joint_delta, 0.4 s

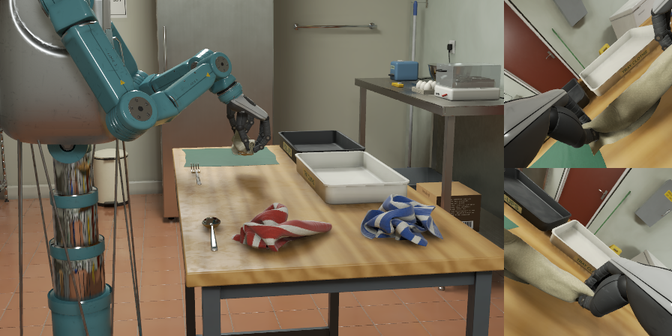R joints 26 17 -38 107 7 -89 46, 463 -115 107, -6 5 -100, 100 -7 -7, 0, tips 15 41 122, 22 56 125, 5 57 124. L joints 24 19 -37 109 8 -83 41, 463 111 108, -1 -7 -100, -100 3 0, 0, tips 14 -36 125, 17 -50 125, 4 -48 126. Torso joints 459. Base. Camera 235 -1902 437, 12 97 -21, 99 -13 -1

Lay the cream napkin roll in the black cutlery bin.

R500500500500500500500499t501511496i499490496m500496498 L500500500501500500500500t503478492i502514495m500508495 B502509500
